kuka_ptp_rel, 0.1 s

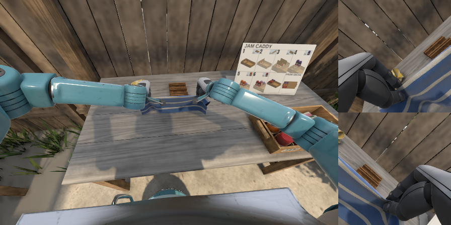R joints 52 43 -59 113 16 -73 62, 552 -189 964, 26 0 -96, 96 0 26, 0, tips 17 36 124, 21 47 125, 5 43 123. L joints 92 23 -109 105 26 -74 101, 552 63 966, 27 0 -96, -96 -1 -27, 0, tips 13 -34 125, 22 -47 125, 3 -47 125. Torso joints 346. Base. Camera 129 -6 1393, 60 -5 -80, -8 -100 0

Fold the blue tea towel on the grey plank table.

R: PTP_REL {A1 -1.81, A2 0.21, A3 -0.17, A4 0.04, A5 -3.15, A6 1.85, A7 1.51}
L: PTP_REL {A1 -1.19, A2 -0.38, A3 -0.81, A4 -0.06, A5 -3.06, A6 -0.87, A7 1.39}
